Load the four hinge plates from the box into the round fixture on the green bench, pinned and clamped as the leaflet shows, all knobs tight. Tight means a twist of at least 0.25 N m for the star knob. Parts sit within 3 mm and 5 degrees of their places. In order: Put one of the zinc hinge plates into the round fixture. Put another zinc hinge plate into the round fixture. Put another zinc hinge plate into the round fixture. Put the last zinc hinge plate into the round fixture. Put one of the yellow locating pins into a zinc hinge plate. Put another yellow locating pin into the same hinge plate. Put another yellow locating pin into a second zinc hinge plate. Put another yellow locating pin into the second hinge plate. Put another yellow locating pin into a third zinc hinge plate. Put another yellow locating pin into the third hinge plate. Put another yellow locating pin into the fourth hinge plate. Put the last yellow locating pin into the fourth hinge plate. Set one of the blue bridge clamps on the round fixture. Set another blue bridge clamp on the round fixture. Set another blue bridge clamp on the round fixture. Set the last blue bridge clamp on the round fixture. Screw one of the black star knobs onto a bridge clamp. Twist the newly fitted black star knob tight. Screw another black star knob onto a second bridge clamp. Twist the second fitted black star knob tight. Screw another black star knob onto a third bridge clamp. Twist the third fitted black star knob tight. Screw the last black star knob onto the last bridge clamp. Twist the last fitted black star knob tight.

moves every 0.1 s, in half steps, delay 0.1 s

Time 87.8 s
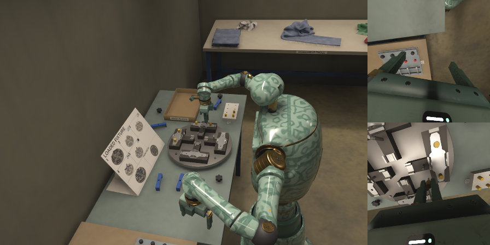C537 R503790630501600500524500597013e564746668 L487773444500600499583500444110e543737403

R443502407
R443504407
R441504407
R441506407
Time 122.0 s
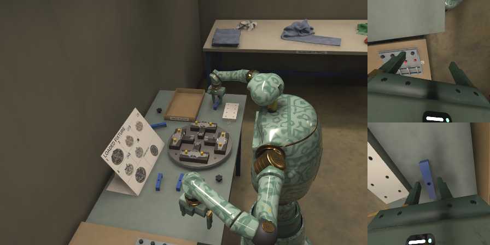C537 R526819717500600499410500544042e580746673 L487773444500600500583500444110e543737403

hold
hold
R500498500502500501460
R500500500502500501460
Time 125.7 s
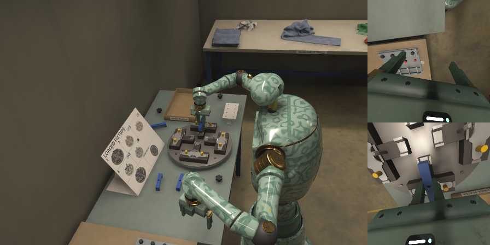C537 R497796632499600501403499524020e561742667 L487773444500600500583500444110e543737403

R502518501
R502522499
R502522499
R502514501
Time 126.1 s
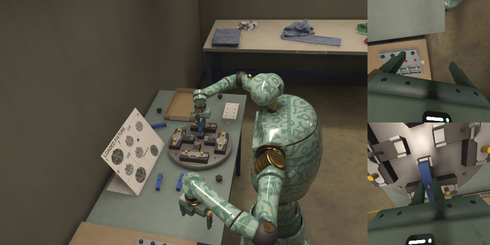C537 R497801632499600501403499524020e561744667 L487773444500600500583500444110e543737403

hold
hold
R500500500500500500516
hold
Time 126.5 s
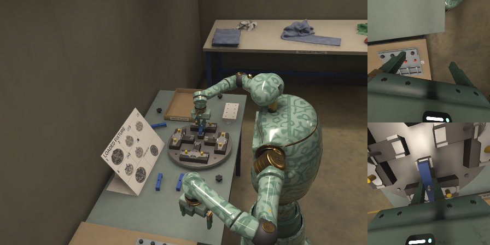C537 R497802632499600501403499524020e561745667 L487773444500600500583500444110e543737403

hold
hold
R502486501
R500462500
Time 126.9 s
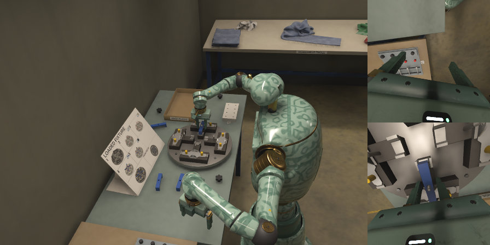C537 R497803632499600501403499524036e561745667 L487773444500600500583500444110e543737403

R494440486
R485428463
R476440437500500500506
R469464417
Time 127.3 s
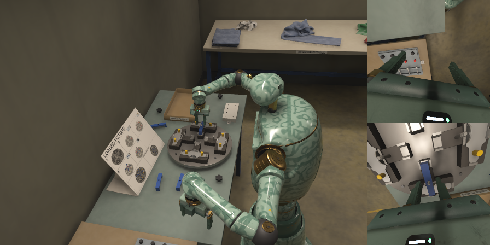C537 R496791629499600501403498524036e558740666 L487773444500600499583500444110e543737403

R464486405
R463500402
R465508401
R465514401498500499500
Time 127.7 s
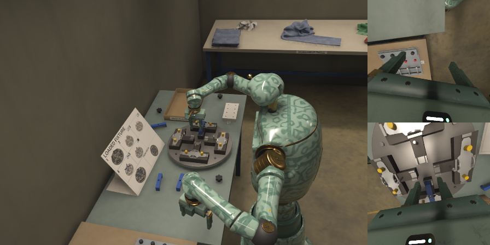C537 R488787609499600502403499524042e543739656 L486773444500600499583500444110e543737403

R465518403
R465522403
R464526405499498502500e447522421
R464528405e454526419
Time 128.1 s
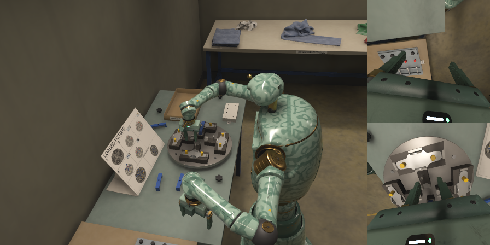C537 R481791588500600501403500525042e529741641 L486773444500600499583500444110e543737403

R464528405e460524414
R466530405
R466532405
R466534407
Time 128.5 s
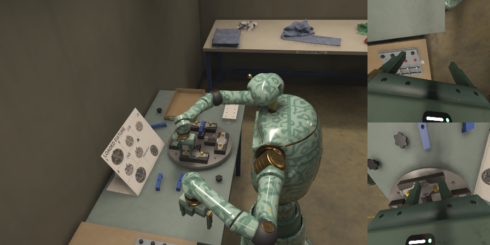C537 R473797568500600501403500524042e520746622 L486773444500600499583500444110e543737403

R465536409
R468534414
R474530430
R482524453
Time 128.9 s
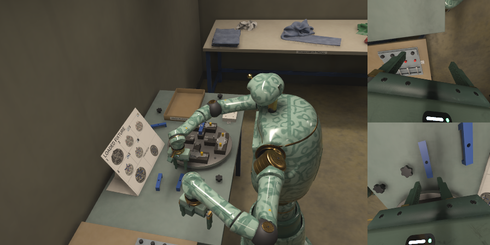C537 R466804548501600501403500524042e516748600 L486773444500600499583500444110e543737403

R489514474
R494506492
hold
R499500502
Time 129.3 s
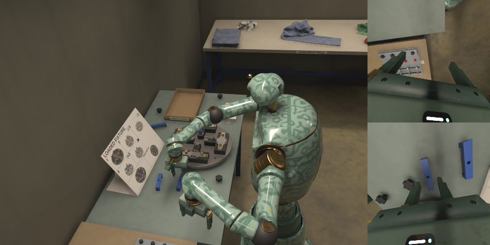C537 R463808541500600501403500524042e516749590 L486773444500600499583500444110e543737403

hold
R502508501
R506522500498500499500
R506538500
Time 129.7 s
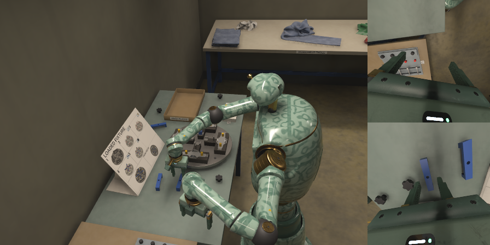C537 R463809541500600501403500524042e516750590 L487773444500600500583500444110e543737403

R504546501
R502544501
R502536499
R502524501
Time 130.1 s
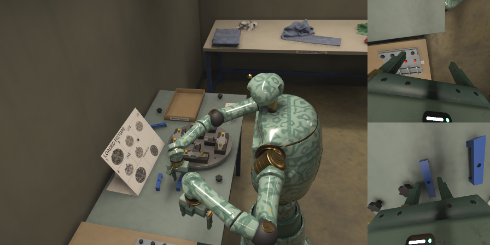C537 R464818541500600500403500524042e517755589 L486773444500600500583500444110e543737403

hold
hold
R500500500500500500460
R500500500500500500460
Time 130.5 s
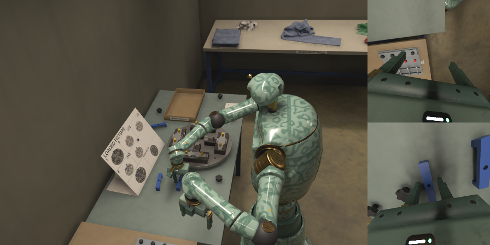C537 R464821541500600500403500524042e518757588 L486773444500600500583500444110e543737403

R502500501500500500460
R502498501
R502498501500500500460
hold
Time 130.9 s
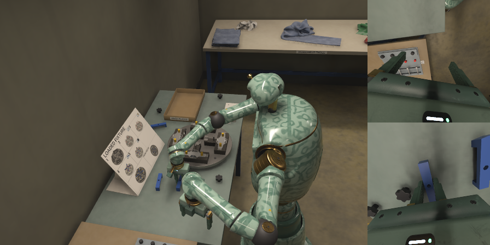C537 R464821541500600500403500524020e518757588 L486773444500600500583500444110e543737403

R500494500499502502500
R502476501499506502500
R503452505500514500500e495484517
R511430513500524500500e492476537
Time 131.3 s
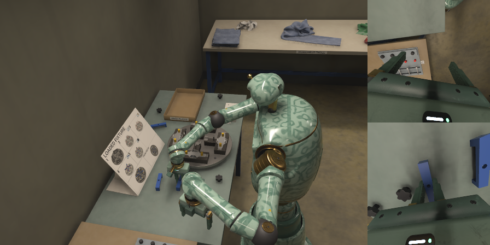C537 R464819541499600500403500526020e518756590 L486773444500600500583500444110e543737403

R520418526500534500500e491470556
R529420539501538498500
R537430546501538498500
R542444551501538498500
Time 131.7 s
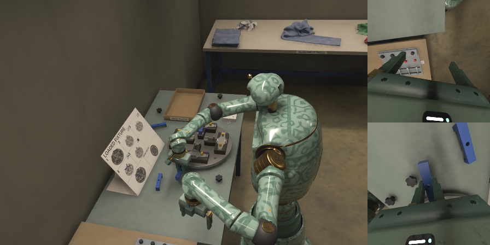C537 R467803546499600500412499547020e516750601 L486773444500600500583500444110e543737403

R543452556501540498500
R544460558501540498500
R546468559501540498500
R546472559501540498500
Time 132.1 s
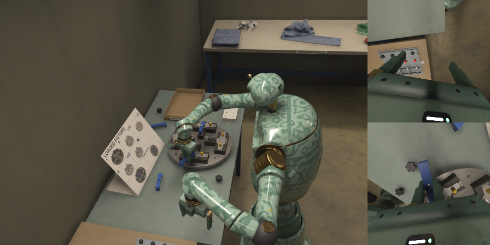C537 R476793558499600500429499570020e518747617 L486773444500600500583500444110e543737403

R546476559501538498500
R548480559501538498500e529494566
R549484562501540498500
R549488562501540498500
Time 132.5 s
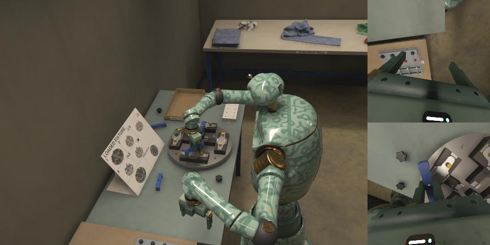C537 R486788570499600500452500588020e524747631 L486773444500600500583500444110e543737403

R549490562501540498500
R551494564501538498500
R552498566501538498500
R554504567501540498500
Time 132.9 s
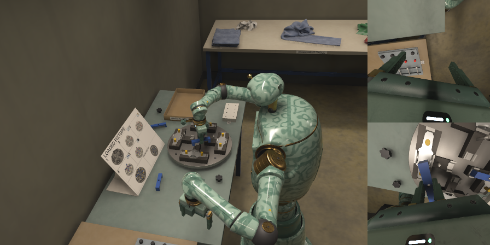C537 R496786584499600500480500598020e533748645 L486773444500600500583500444110e543737403

R555508569501540498500e564502559
R555518569501538498500
R553526565501536498500
R539534546501528498500
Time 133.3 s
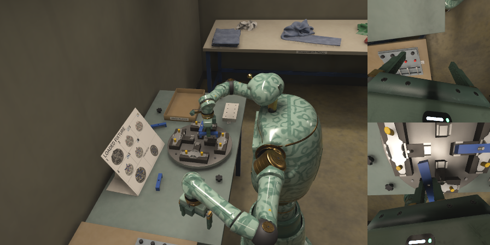C537 R508788599499600500509500600020e547750658 L486773444500600500583500444110e543737403

R522534527501518498500
R509520511500510500500
hold
hold
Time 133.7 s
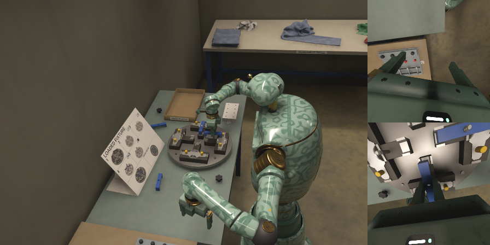C537 R513795606500600500524500597020e556753663 L486773444500600500583500444110e543737403

hold
R502506501
R504514501500498500500
R504518501
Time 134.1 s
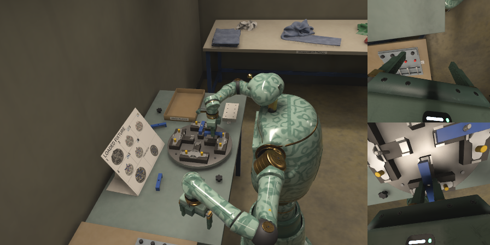C537 R513795606500600500524500597020e556754663 L486773444500600500583500444110e543737403

R502520501
R500524500
R500528500
R502518501
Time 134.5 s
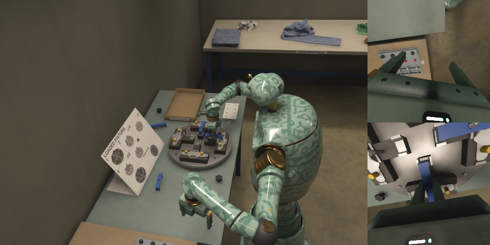C537 R513800606500600500523500597020e558756663 L487773444500600500583500444110e543737403

hold
hold
hold
R500500500500500500516
hold
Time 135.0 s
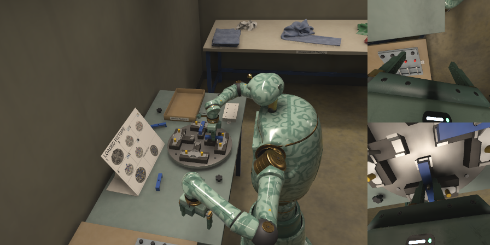C537 R513803606500600500523500597020e558757663 L486773444500600500583500444110e543737403

hold
hold
R501486498
R501460498
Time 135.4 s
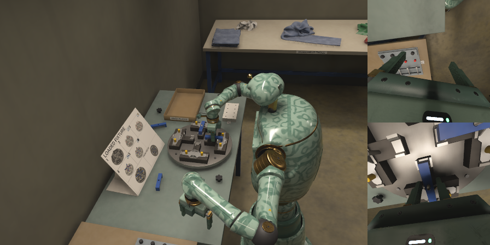C537 R513803606500600500524500597036e558757663 L487773444500600500583500444110e543737403

R486446492502490501500
R462450479500474500500
R444464470500466500506
R437480466500464500500
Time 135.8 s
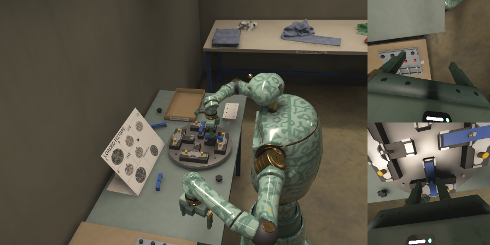C537 R510794604499600500515500599036e552752661 L487773444500600499583500444110e543737403

R439490464500462500500
R441496465500462500500
R441500467499464502500
R441502467499464502500
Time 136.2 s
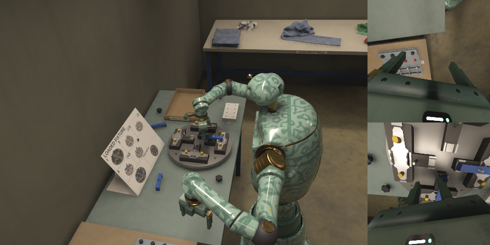C537 R497791596500600500487500599042e540748653 L487773444500600499583500444110e543737403

R441504467499462502500
R439506466499462502500
R437510466499464502500
R437512464499466502500
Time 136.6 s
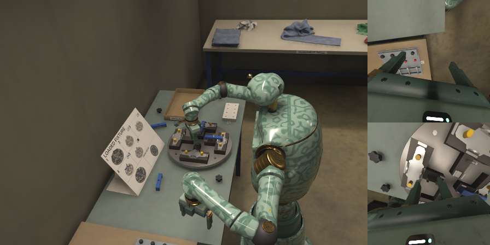C537 R483791589500600500460500592042e531745643 L487773444500600499583500444110e543737403

R447512468500470500500
R460510479499478502500
R477508487499488502500
hold
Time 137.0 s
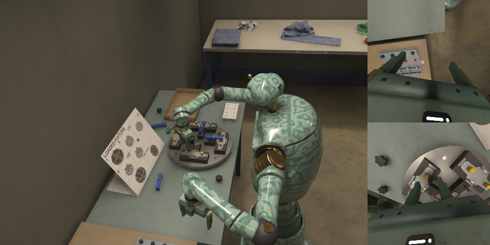C537 R472794582501600500441500581042e524743632 L486773444500600499583500444110e543737403

hold
hold
B501498503
R500500500 B504492513
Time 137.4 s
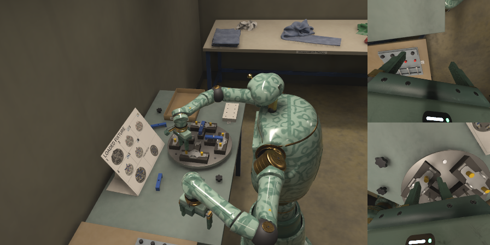C537 R471794582500600500439500580042e523744631 L487773444500600500583500444110e543737403

B508483527
B512474542
B515467554
B519462563
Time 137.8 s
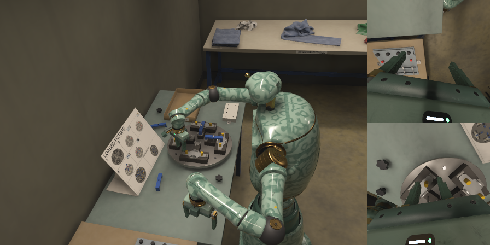C537 R466794579500600500434500575042e514744633 L492773443500600500587500450110e552737407

B521458569
B522455573
B522455573
B521457570
